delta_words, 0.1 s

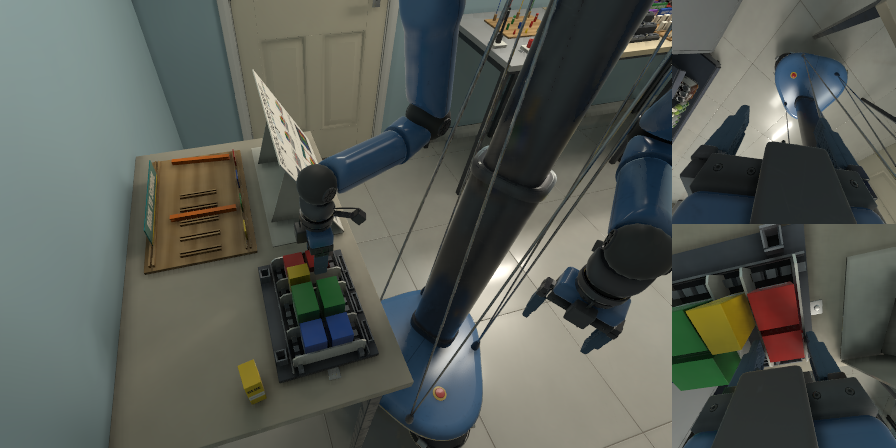R -25 689 498, -1 100 0, -28 0 96, 61. L 416 609 295, 0 100 0, -76 0 65, 94. Base. Camera 762, 2 76 66, 100 -3 0

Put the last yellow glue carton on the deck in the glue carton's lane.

R right 1 up 5 away 1 tipaway 0 L right 0 B500500500
